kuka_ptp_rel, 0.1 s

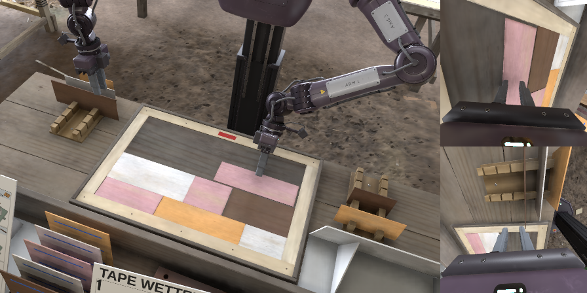R joints 97 88 -117 111 -62 1 20, 380 -388 147, 9 18 -98, -100 1 -9, 24. L joints 56 49 -114 114 -8 -61 22, 399 141 28, 56 0 -83, 83 -1 56, 24. Torso joints 859. Base. Camera 1226 204 979, -67 -16 -73, -32 94 9

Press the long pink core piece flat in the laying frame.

R: PTP_REL {A1 0.01, A2 0.08, A3 0.01, A4 0.09, A5 -0.02, A6 -0.04, A7 0.00}
L: PTP_REL {A1 0.02, A2 -0.08, A3 -0.12, A4 -0.47, A5 0.25, A6 0.39, A7 -0.15}
